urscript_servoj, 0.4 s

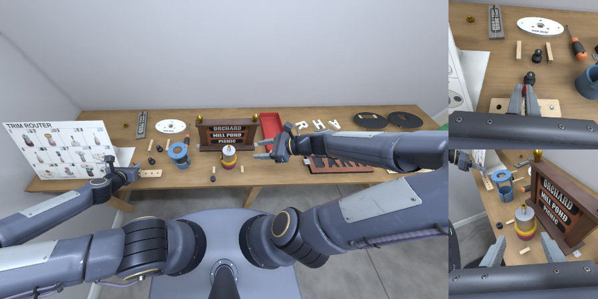R joints 29 6 9 129 48 45 55, 373 -165 217, 33 71 -62, 91 -42 0, 60. L joints 103 41 64 132 4 -13 101, 396 392 92, 76 -6 -64, -8 -100 0, 5. Torso joints 588. Base. Head -3 56. Camera 42 -3 729, 55 -3 -83, -6 -100 0
servoj([0.5043, 0.1060, 0.1531, 2.2592, 0.8443, 0.7927, 0.9674]) # right
rq_move(117) # right
servoj([1.8049, 0.7240, 1.1167, 2.2991, 0.0745, -0.2243, 1.7682]) # left
rq_move(243) # left
set_torso([0.588])
set_base([0.000, 0.000, 0.0000])
set_head([-0.0561, 0.9825])

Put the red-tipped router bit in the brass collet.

servoj([1.8079, 0.4864, 1.3488, 2.4062, 0.1996, -0.1329, 1.8548]) # left
rq_move(255) # left
